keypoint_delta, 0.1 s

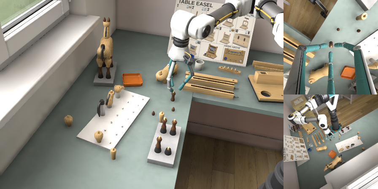R 174 723 1024, 0 100 0, -99 0 11, 29, tips 0 -21 199, 19 10 200, -18 10 199. Base. Camera 1535, 3 60 80, 100 -5 0

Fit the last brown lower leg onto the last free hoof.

R500503500503500499495500501t500500500i499500500m500500500 B500500500
